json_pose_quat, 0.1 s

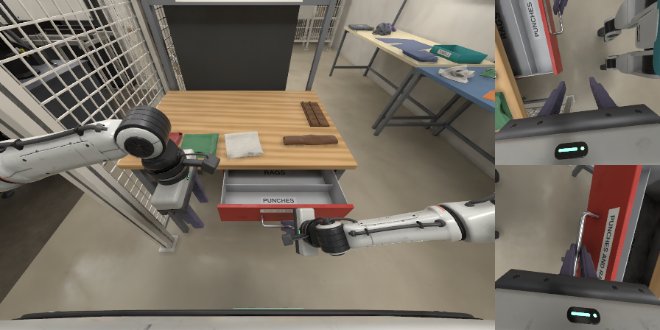R 388 -143 748, 44 21 -87, 89 0 45, 12. L 345 124 963, 0 -10 -99, -100 0 0, 60. Base. Head 0 49. Camera 148 0 1372, 66 0 -75, 0 -100 0
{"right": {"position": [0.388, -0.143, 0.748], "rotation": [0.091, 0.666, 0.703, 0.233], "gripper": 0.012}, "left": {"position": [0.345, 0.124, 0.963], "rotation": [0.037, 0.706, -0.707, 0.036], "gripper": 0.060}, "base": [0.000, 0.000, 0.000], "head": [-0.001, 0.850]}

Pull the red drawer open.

{"right": {"position": [0.382, -0.143, 0.748], "rotation": [0.085, 0.668, 0.704, 0.227], "gripper": 0.000}, "head": [-0.001, 0.849]}
